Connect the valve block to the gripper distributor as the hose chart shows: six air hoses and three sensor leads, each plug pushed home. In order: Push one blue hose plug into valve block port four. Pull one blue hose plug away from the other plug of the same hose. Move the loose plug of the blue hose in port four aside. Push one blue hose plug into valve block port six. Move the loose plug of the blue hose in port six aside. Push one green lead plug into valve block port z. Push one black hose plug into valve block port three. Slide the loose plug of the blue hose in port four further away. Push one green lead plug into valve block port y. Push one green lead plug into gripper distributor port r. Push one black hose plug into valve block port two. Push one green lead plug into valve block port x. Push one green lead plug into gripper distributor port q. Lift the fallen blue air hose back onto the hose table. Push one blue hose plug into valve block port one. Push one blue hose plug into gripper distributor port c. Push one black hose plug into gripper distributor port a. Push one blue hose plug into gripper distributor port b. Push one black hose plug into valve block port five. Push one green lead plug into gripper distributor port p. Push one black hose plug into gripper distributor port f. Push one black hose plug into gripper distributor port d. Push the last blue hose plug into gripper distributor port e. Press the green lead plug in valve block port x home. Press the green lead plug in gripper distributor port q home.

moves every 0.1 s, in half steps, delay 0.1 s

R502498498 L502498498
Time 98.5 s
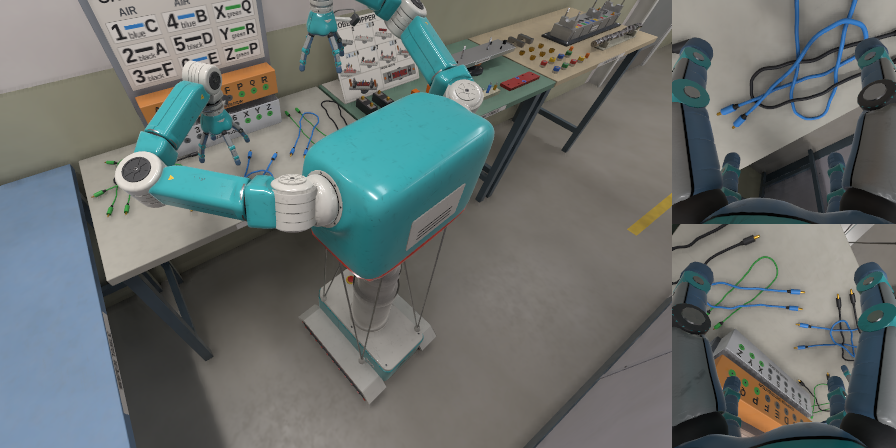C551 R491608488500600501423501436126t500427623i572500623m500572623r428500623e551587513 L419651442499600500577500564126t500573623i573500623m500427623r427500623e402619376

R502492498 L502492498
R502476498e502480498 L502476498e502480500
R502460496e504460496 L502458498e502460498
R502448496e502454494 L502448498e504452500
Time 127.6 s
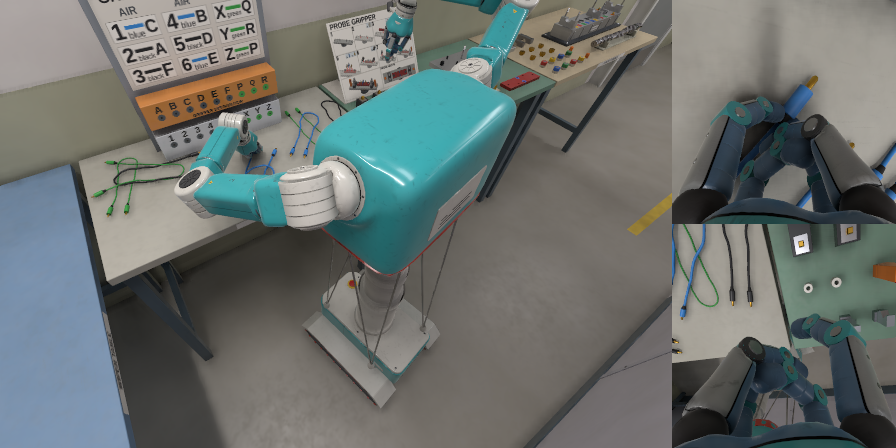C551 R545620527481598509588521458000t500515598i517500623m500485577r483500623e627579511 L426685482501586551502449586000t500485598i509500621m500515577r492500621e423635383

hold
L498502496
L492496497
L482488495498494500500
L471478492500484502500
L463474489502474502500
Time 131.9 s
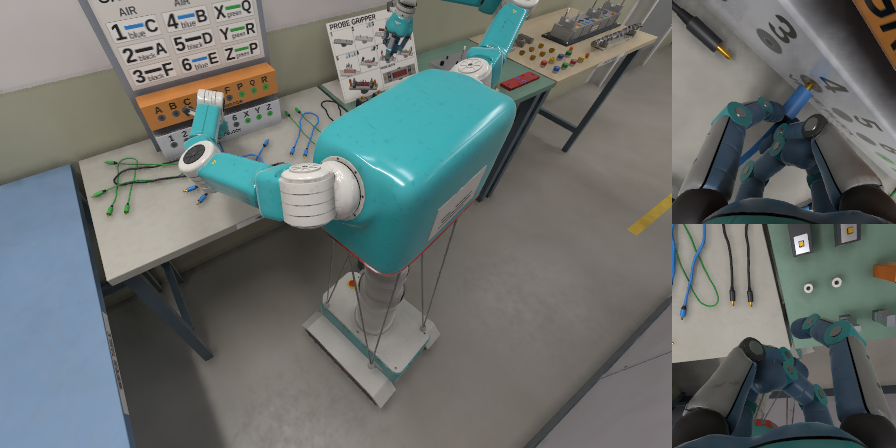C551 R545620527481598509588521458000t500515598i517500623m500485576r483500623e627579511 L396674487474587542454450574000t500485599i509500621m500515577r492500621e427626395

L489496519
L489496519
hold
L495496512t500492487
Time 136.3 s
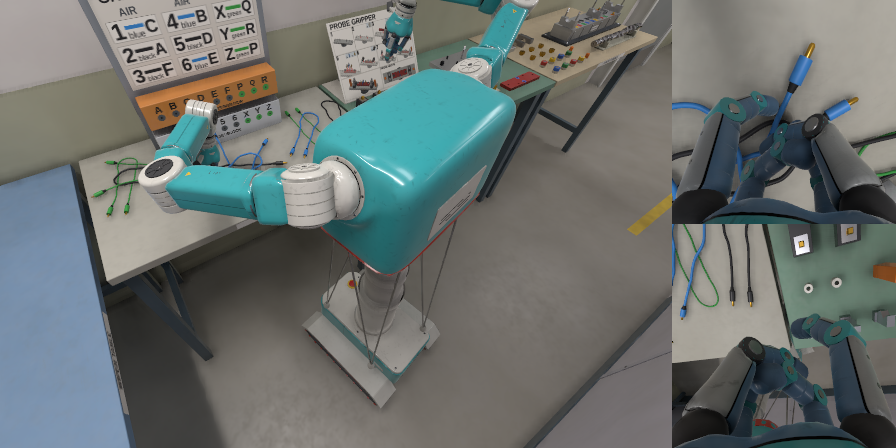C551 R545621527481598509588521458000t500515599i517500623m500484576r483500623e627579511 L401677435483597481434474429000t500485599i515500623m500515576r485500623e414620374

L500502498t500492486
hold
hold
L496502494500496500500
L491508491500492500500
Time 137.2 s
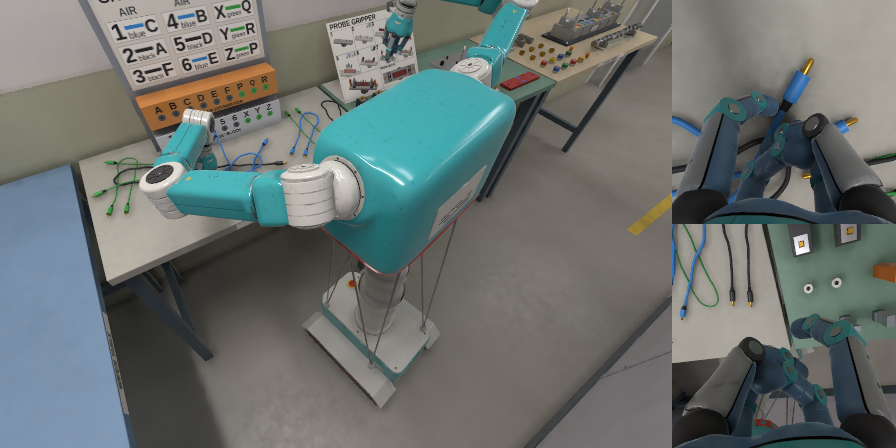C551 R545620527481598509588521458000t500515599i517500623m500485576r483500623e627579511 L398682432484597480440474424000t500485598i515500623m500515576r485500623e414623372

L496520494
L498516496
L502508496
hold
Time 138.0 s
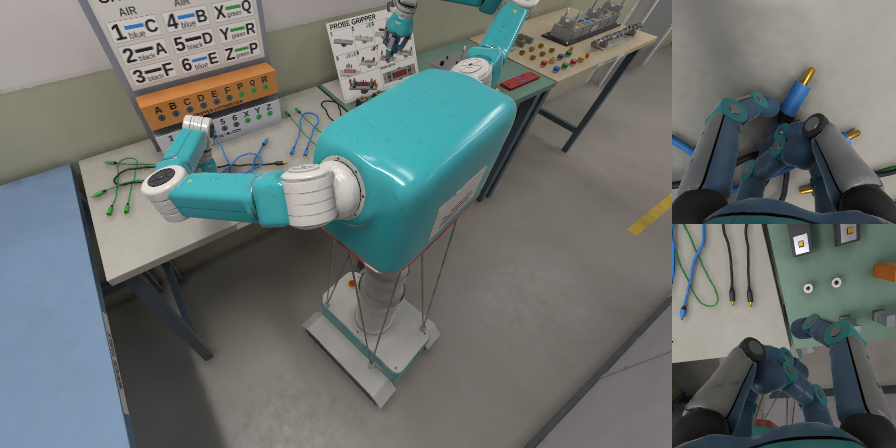C551 R546621527481598509588521458000t500515599i517500623m500485576r483500623e627579511 L397685431483597480441474424000t500485598i513500623m500515576r486500623e414624371

L500508498r511500496
Li496500498r503500498
Li499500500r499500500
Li500500501r498499501
Li502500502r498499502
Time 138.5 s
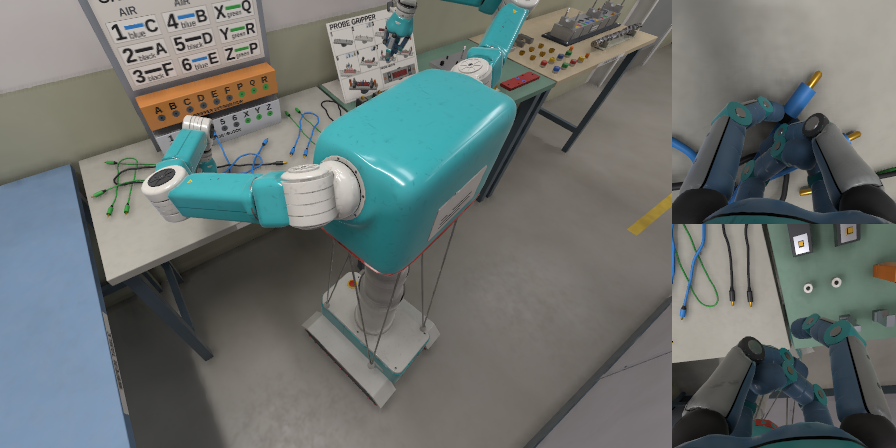C551 R545620527481598509588521458000t500515598i517500623m500485576r483500623e627579511 L397685431483597480441474424000t500485598i509500622m500515576r490500622e414624371

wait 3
Lt500492487i490500496r509500497
Li486500491r514500491
hold
Lt500492487
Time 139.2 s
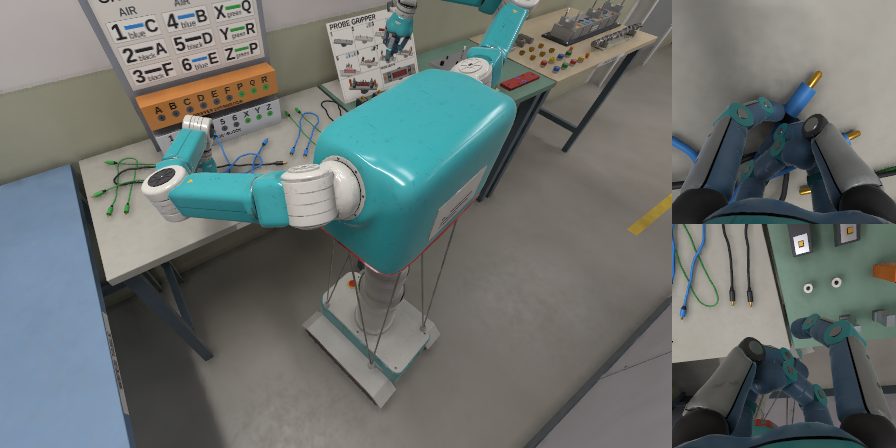C551 R545621527481598509588521458000t500515599i517500623m500485576r483500623e627579511 L397685431483597480441474424000t500485598i508500622m500515576r491500622e414624371

Li487500492r513500492
Li488500493r513500493
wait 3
L502496498t500492486r512500493
L504484498
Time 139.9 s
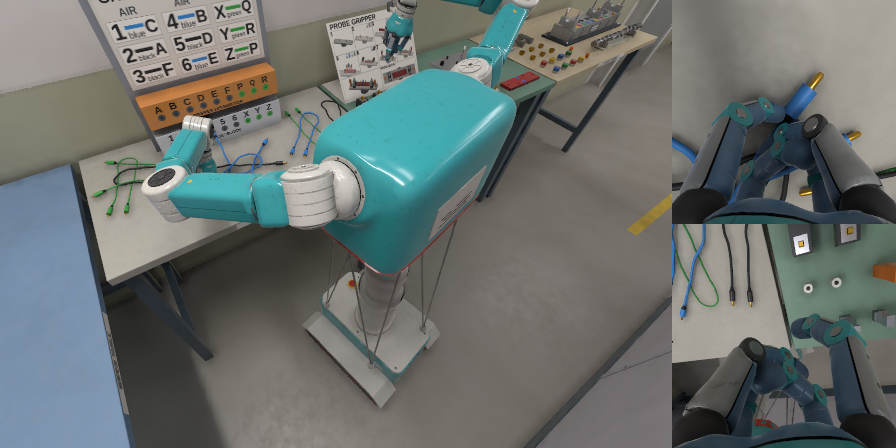C551 R545621527481598509588521458000t500515598i517500623m500485576r483500623e627579511 L397685431483597480441474424000t500485597i508500621m500515576r491500621e414624371

L514456503496506502500
L527428506492512505500
L538414503490512507500t500492487
L546410500491512509500e493436513
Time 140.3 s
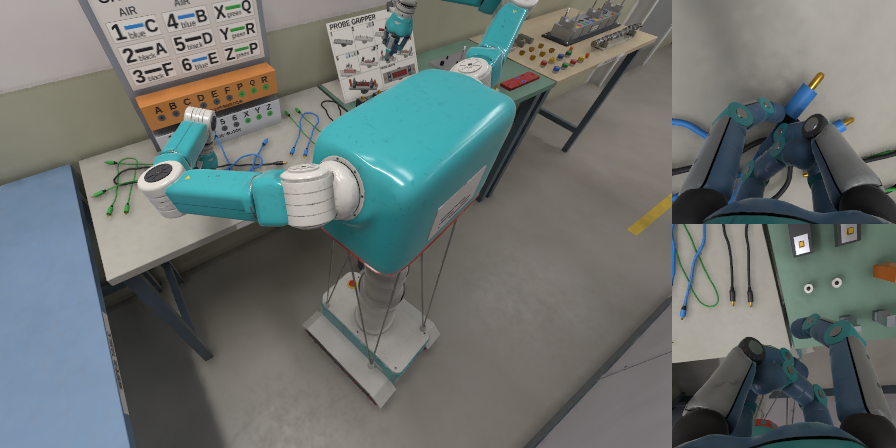C551 R545620527481598509588521458000t500515599i517500623m500484575r483500623e627579511 L400677432481596478438471427000t500485597i508500621m500515576r491500621e414620372

L550412496491512509500e495416518
L554416492490510507500t500492487e499408516
L561432479494512504500e498412502
L567456465498514500500e499428484
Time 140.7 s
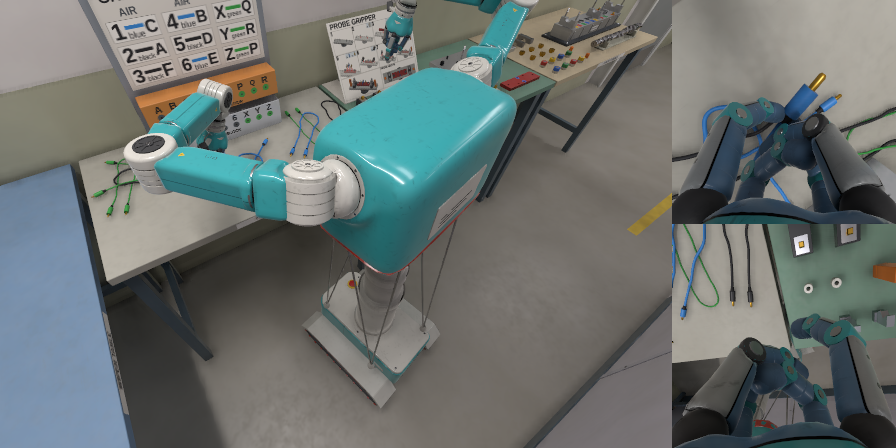C551 R545620527481598509588521458000t500515598i517500623m500485576r483500623e627579511 L410658431473593473434462435000t500485598i508500621m500516576r491500621e413603375

L564496449500514498500e496460474
L556540442500514498500
L540566445504516494500
L524578452507516489500
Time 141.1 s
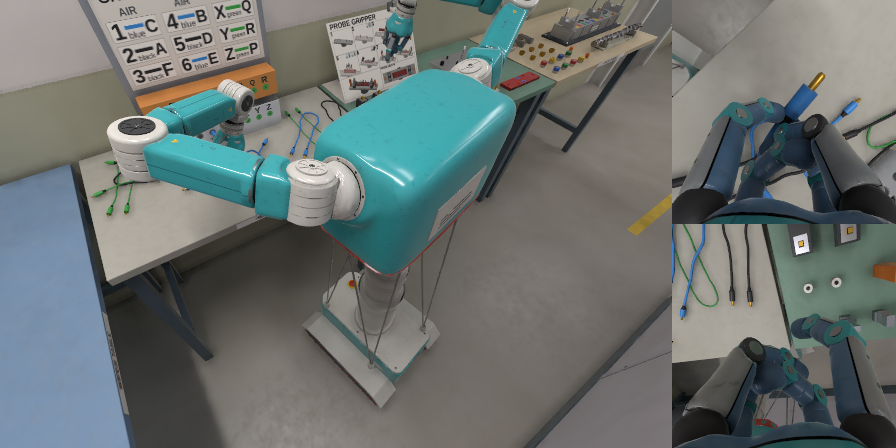C551 R545620527481598509588521458000t500515599i517500623m500485576r483500623e627580511 L425660420470592477426462444000t500485597i508500621m500515576r491500621e411597368

L509582461509516487500
L494580468509516485500e494552450
L480566473505516490500
L468550474504516494500
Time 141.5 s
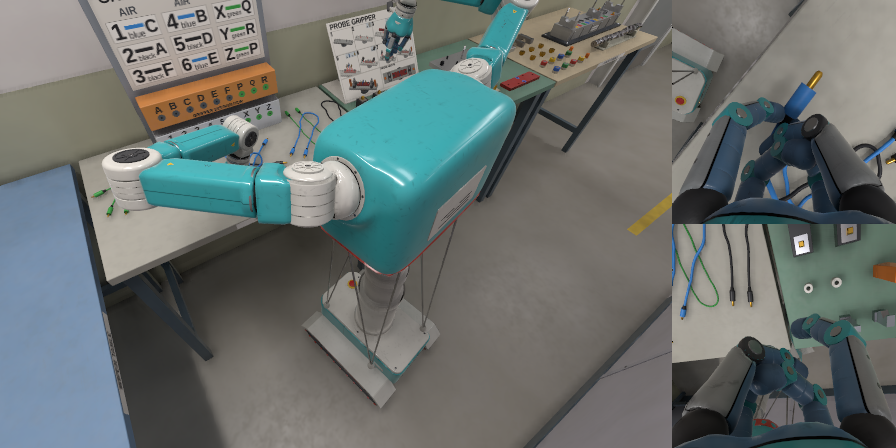C551 R545620527481598509588521458000t500515599i517500623m500484575r483500623e627579511 L426676413476596485418471451000t500485598i508500621m500515576r491500621e409605359

L464532475502514498500
L464518477502514500500
L471510484500510500500
L481506489500506500500
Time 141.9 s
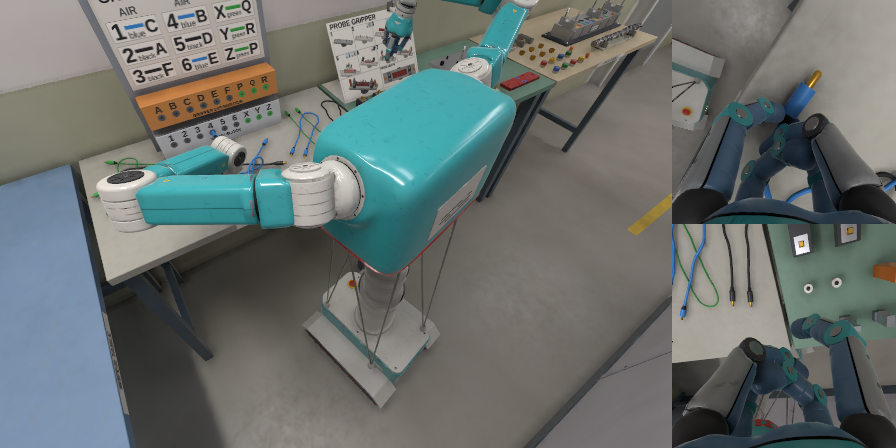C551 R545620527481598509588521458000t500515598i517500623m500485576r483500623e627579511 L418684407477597489412474461000t500485598i508500621m500516576r491500621e409607349

L492502495500504500500
L498498496
hold
hold
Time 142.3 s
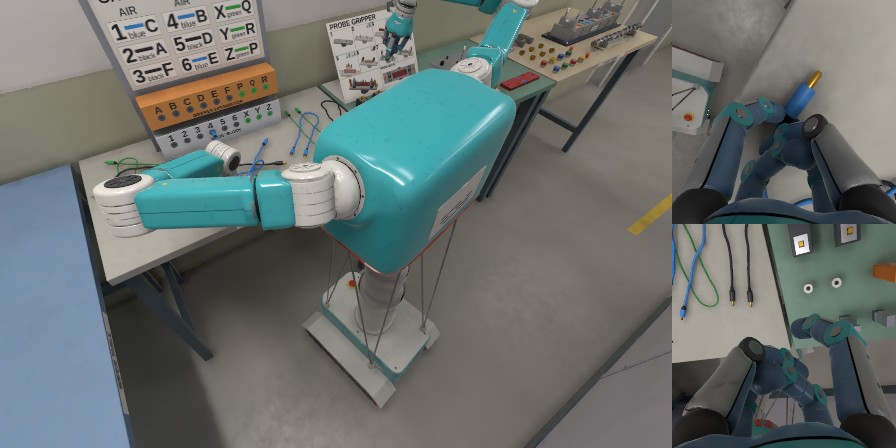C551 R545621527481598509588521458000t500515599i517500623m500484575r483500623e627579511 L416685406476597490411474463000t500485597i508500621m500515576r491500621e409607348

hold
Li507500500r493500500
hold
Li507500500r493500500
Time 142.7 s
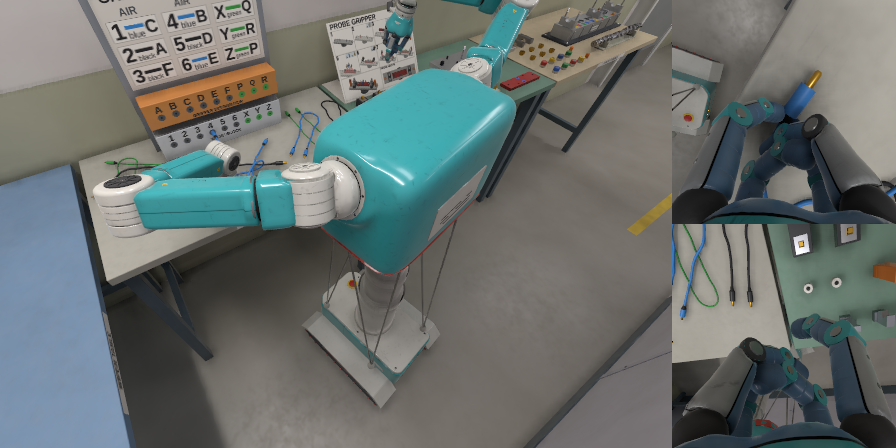C551 R545621527481598509588521458000t500515598i517500623m500485576r483500623e627579511 L416685406476597490411474463000t500485598i510500621m500515576r489500621e409607348

Li507500499r494500499
Li504500500r498500500
Lt500492487i501500501r500500501
Li498500502r502500502
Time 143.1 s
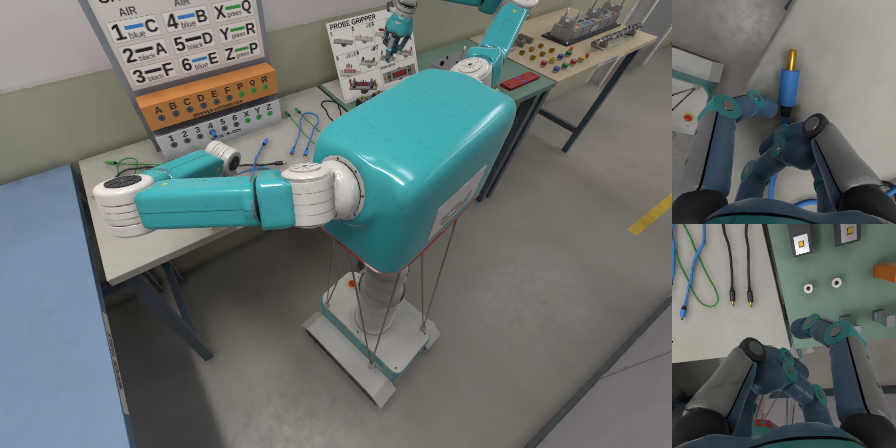C551 R545621527481598509588521458000t500515598i517500623m500485575r483500623e627579511 L416685406476597490411474463000t500485598i517500620m500516576r483500621e409607348

Li498500502r502500502
Lr505500501
Li498500502r506500501
hold
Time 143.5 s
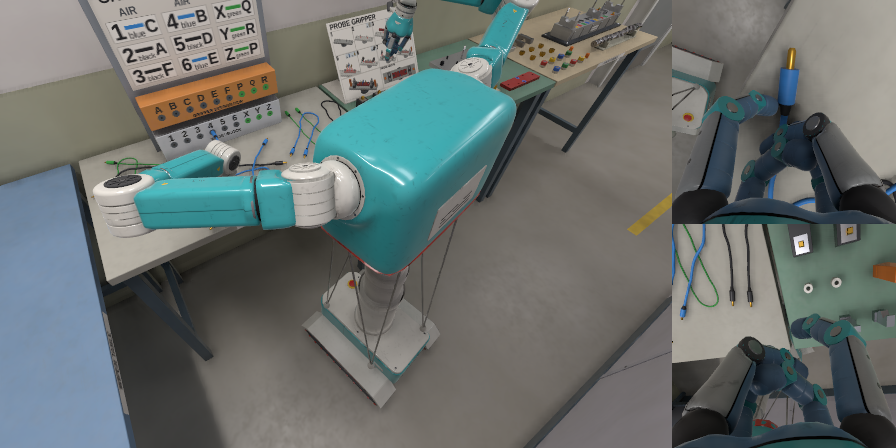C551 R545621527481598509588521458000t500515599i517500623m500484575r483500623e627579511 L416685407476597490411474463000t500485598i516500623m500516575r485500623e409607348

Li498500501r502500501
Lr498500500
Lr494500500
L500500500i501500499r493500500
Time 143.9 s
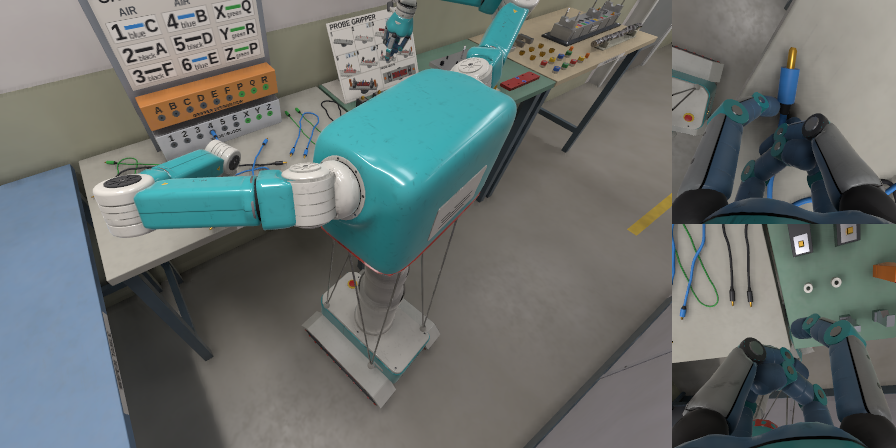C551 R545621527481598509588521458000t500515598i517500623m500485575r483500623e627579511 L416685406476597489411474463000t500485598i514500624m500516575r488500623e409607348

L502488502i503500499r496500500
L506474506i506500499r499500500
L506476504500502500500i502500500r501500500
Li500500501
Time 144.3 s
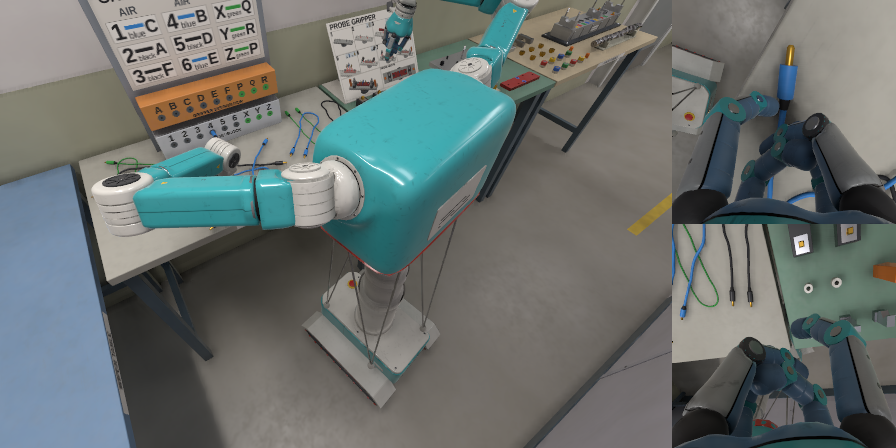C551 R545621527481598509588521458000t500515599i517500623m500484575r483500623e627579511 L417682407476597490411474463000t500485599i517500622m500516575r484500623e409606348

Li498500500
L500496500i498500500r501500500
L507478510500510502500
L514452525500522504500
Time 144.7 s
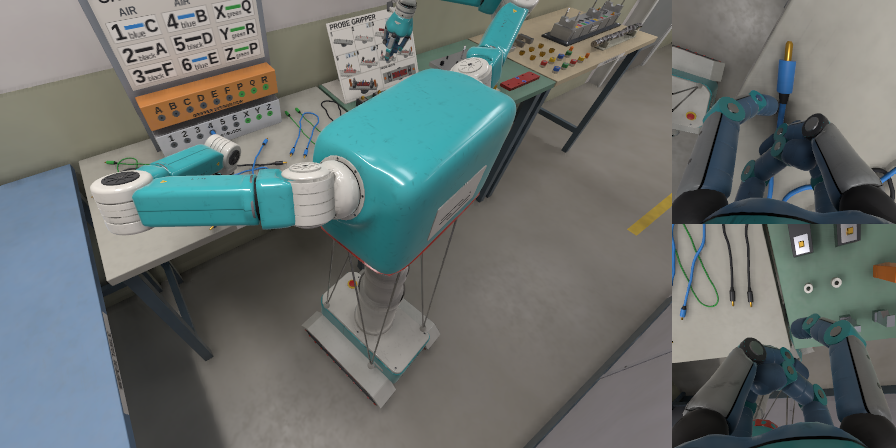C551 R545621527481598509588521458000t500515598i517500623m500485575r483500623e627579511 L417680408476596490410474466000t500485597i515500623m500516575r485500623e409605349

L517448541498538504500
L516460555498552506500
L513476563500558506500
L513486565500560506500
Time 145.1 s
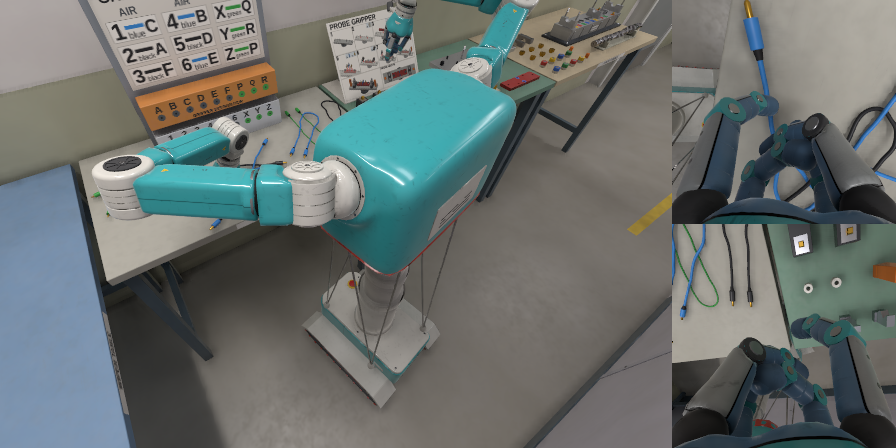C551 R545621527481598509588521458000t500515598i517500623m500484575r483500623e627579511 L420671420470595500405470500000t500485598i515500623m500516575r485500623e409602356

L515490567501560508500e503494540
L515492567503560508500e505496538
L513492567504560506500e504496530
L513494567504560506500
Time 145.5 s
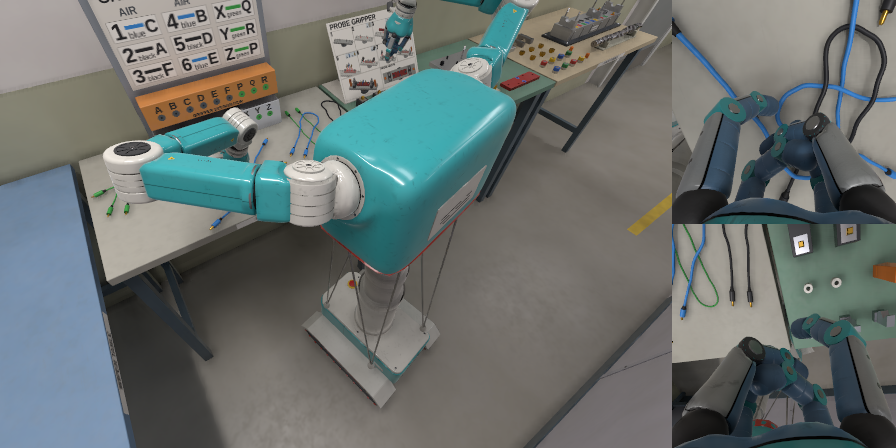C551 R545621527481598509588521458000t500515598i517500623m500485575r483500623e627580511 L423670435468594515416465542000t500485597i515500623m500516575r485500623e410601365

L513494569504560506500
L513492567506560506500
L513492567506560506500
L513494567506560504500
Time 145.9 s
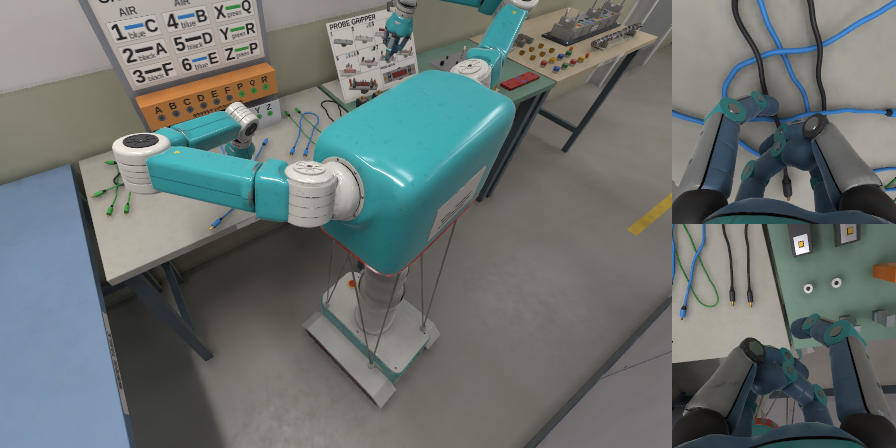C551 R545620527481598509588521458000t500515598i517500623m500485575r483500623e627580511 L425669449474592530440461570000t500485598i515500623m500516575r485500623e411601369

L511494569506560504500e508500527
L511494569508560501500e508500525
L511494567508560501500
L511496567508560501500
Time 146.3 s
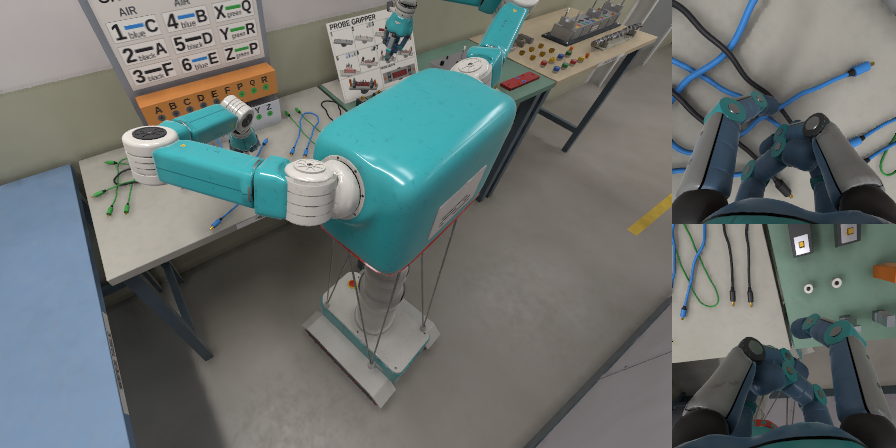C551 R545621527481598509588521458000t500515599i517500623m500484575r483500623e627579511 L428668466491590544482456588000t500485599i515500623m500516575r485500623e413602377

L512496571508560501500
L512504571508560499500
L511522561506548500500
L510542547506532500500
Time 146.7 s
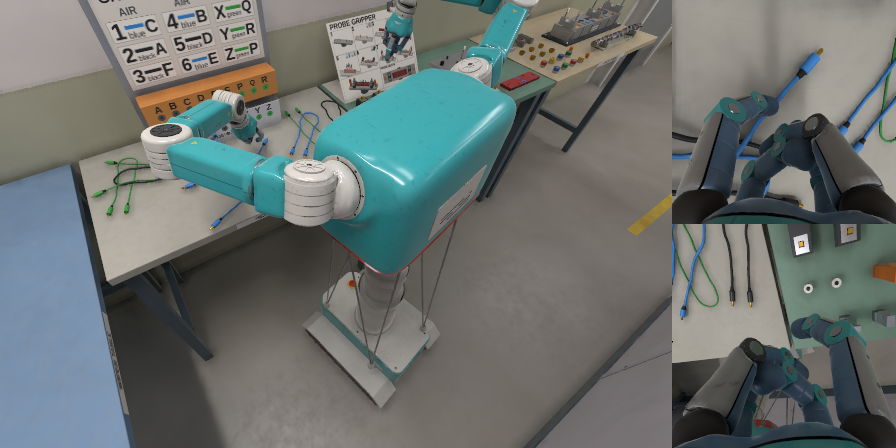C551 R545621527481598509588521458000t500515598i517500623m500485575r483500623e627579511 L431669481509587548516451586000t500485597i515500623m500516575r485500623e416606384

L508546529504518500500
L505536514
L502518506
L502506500
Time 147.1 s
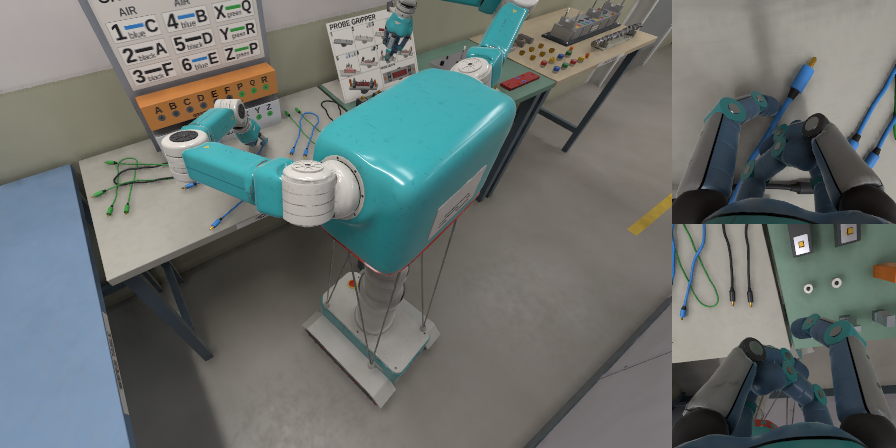C551 R545621527481598509588521458000t500515598i517500623m500484575r483500623e627579511 L432679487515586548525450583000t500485598i515500623m500516575r485500623e421615391

hold
hold
L504502504500496502500
L509506509500490502500
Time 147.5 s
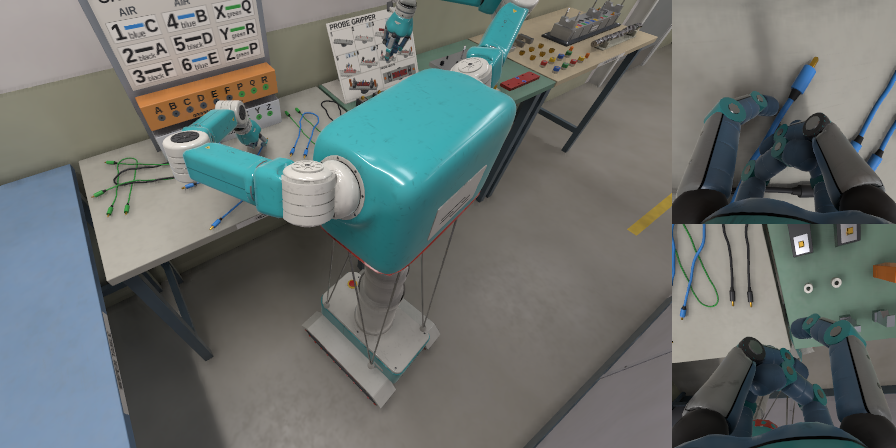C551 R545620527481598509588521458000t500515598i517500623m500484575r483500623e627579511 L432679487514586548525450583000t500485598i515500623m500516575r485500623e421615391

L513510515500486500500
L513512517500486500500
L509516513500490500500
L505518510
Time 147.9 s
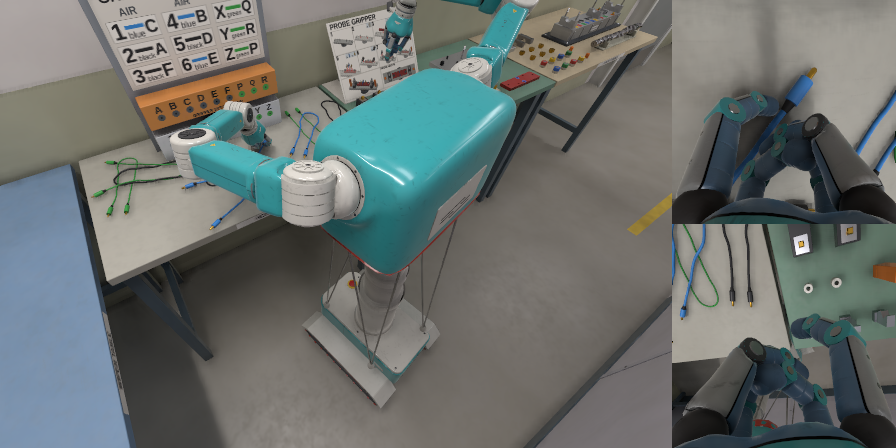C551 R545621527481598509588521458000t500515598i517500623m500485575r483500623e627579511 L434682490510587549517450585000t500485598i515500623m500516575r485500623e423616395

L505518508500498500500
L502514506
L502508504
Li501500501r498500501
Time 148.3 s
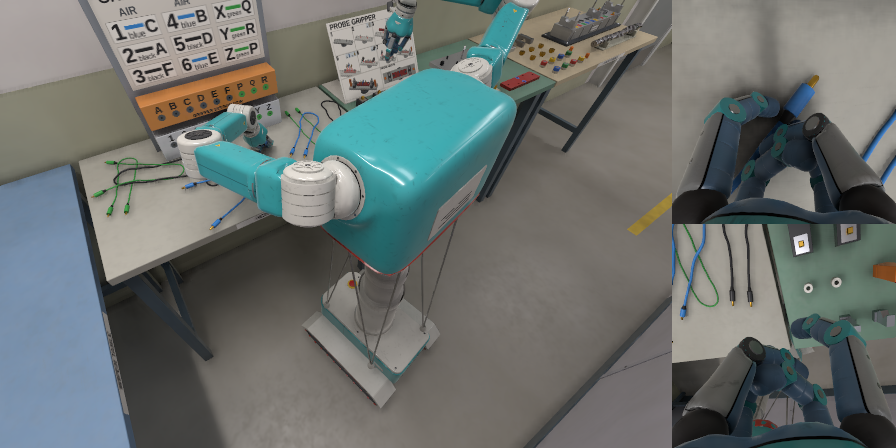C551 R545620527481598509588521458000t500515599i517500623m500484575r483500623e627579511 L435685492509586550516450585000t500485598i514500622m500516575r486500622e426618397

Li502500502r496500502
Li503500503r495500503
L502508498r494500504
L502510498i505500504
L502514498i507500504r492500504
hold
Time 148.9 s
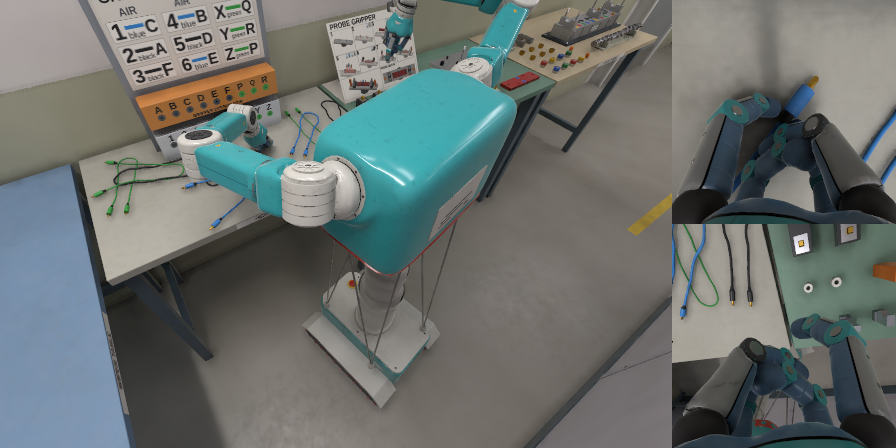C551 R545620527481598509588521458000t500515598i517500623m500485575r483500623e627579511 L435685492509586550516449585000t500485598i513500623m500516575r486500623e426618397

hold
Li491500498r508500499
Li486500492r514500493
Lr513500493
Li493500496r506500497
